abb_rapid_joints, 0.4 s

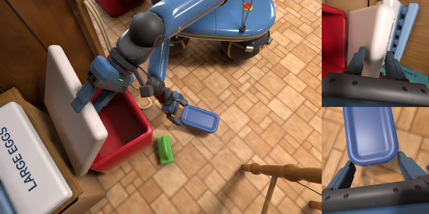R joints 2 16 53 39 -66 87, 536 -107 51, 16 57 -81, 96 -26 0, 94. L joints -44 63 28 1 -32 -96, 688 -379 444, 61 -61 -51, 31 -41 86, 45. Torso joints 53. Camera 849 -199 857, -39 -1 -92, -7 100 2
T_ROB_R: MoveAbsJ [2.4,16.4,52.6,38.9,-65.6,87.4], vmax, fine, tool0;
T_ROB_R: g_MoveTo 94.0;
T_ROB_L: MoveAbsJ [-44.2,63.1,28.4,1.2,-32.1,-95.6], vmax, fine, tool0;
T_ROB_L: g_MoveTo 45.4;
Set_torso [52.9];

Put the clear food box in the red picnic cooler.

T_ROB_R: MoveAbsJ [-0.1,21.3,39.5,41.8,-57.8,83.4], vmax, fine, tool0;
T_ROB_L: MoveAbsJ [-44.2,63.3,27.1,0.8,-30.6,-94.6], vmax, fine, tool0;
T_ROB_L: g_MoveTo 42.4;
